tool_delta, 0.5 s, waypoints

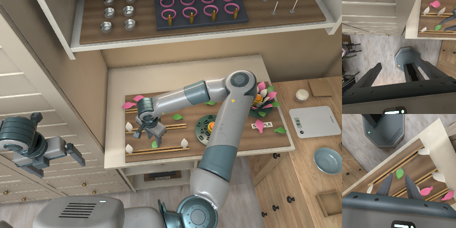R -118 1042 474, 1 100 -2, -78 2 63, 44. L -398 798 267, 0 100 0, 97 0 26, 128. Base. Camera 1120, -4 86 50, 100 4 0

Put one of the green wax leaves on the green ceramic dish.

R500500503499501500500 L500500500 B499500500
